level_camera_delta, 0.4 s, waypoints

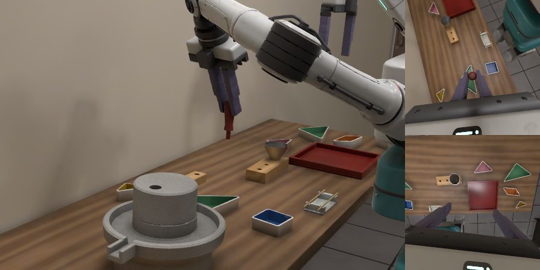R 394 203 1716, -1 100 0, 66 1 75, 128. L 77 285 1289, 28 91 31, 73 1 -68, 24. Base. Camera 553, 1 26 96, 100 -5 0

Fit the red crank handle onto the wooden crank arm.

R500500500500500500500 L446504373499500500476 B500500500
